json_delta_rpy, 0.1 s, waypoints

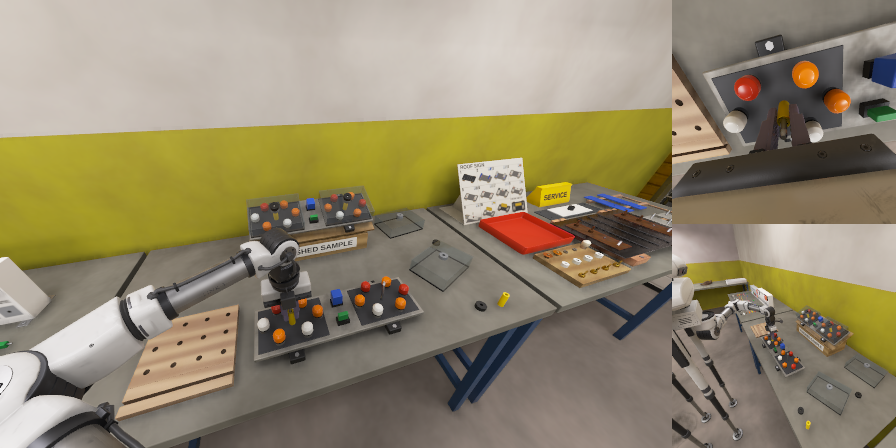R 646 -21 69, 1 0 -100, 0 -100 0, 16. Base. Camera 255 -26 581, 81 -25 -53, -29 -96 0

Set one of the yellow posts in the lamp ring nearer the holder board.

{"arm": {"position": {"x": -0.1, "y": 0.0, "z": 0.8}, "rotation": {"roll": 0.3, "pitch": 0.0, "yaw": -0.6}, "grip": 0.30}, "base": {"forward": 0.6, "left": 0.4, "turn_left": 0.0}}
